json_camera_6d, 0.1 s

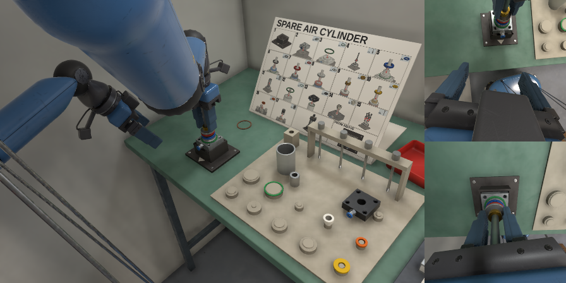R -16 -47 914, 16 78 61, 76 30 -57, 30. L -160 -25 846, 58 47 67, 44 50 -74, 94. Base. Camera 1431, -15 -77 -61
{"right": {"position": [-0.016, -0.047, 0.914], "rotation": [0.628, -0.556, 0.545, 0.762, 0.298, -0.575], "gripper": 0.030}, "left": {"position": [-0.160, -0.025, 0.846], "rotation": [0.686, -0.724, -0.079, 0.444, 0.502, -0.742], "gripper": 0.094}, "base": [0.000, 0.000, 0.000]}

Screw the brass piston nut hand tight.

{"right": {"position": [-0.016, -0.047, 0.914], "rotation": [0.377, -0.620, 0.688, 0.912, 0.122, -0.391], "gripper": 0.019}, "left": {"position": [-0.160, -0.025, 0.846], "rotation": [0.686, -0.724, -0.079, 0.444, 0.502, -0.742], "gripper": 0.094}, "base": [0.000, 0.000, 0.000]}
